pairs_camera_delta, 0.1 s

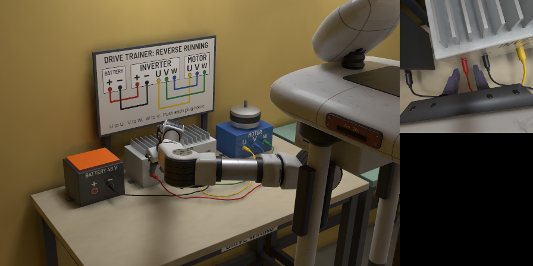R -153 132 1878, -29 63 72, 83 -21 51, 32. Base. Camera 942, 1 -92 -39

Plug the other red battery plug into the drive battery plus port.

position x=+34 y=-15 z=-7 rotation rx=-0.1 ry=+6.0 rz=+2.6 | base forward=+0 left=+0 turn_left=+0.0
